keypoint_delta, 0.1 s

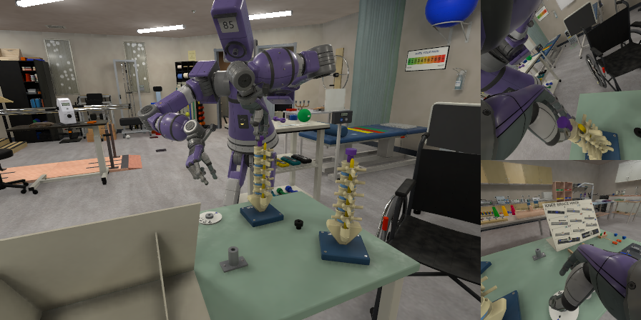R -117 322 872, 52 82 -24, -42 0 -91, 28, tips 15 17 125, 15 76 125, 6 43 74, -10 40 66. L 62 170 871, -1 100 0, -49 -1 -87, 20, tips 16 -30 124, 24 -65 125, 6 -64 125, -10 -43 56. Base. Camera 473, -1 28 96, 100 2 0

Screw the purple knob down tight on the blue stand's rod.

R500500501501499503498499495t500500500i500499500m500500500r500501500 L499499501506500516499500486t499484495i499507498m500505498r500500500 B500500500
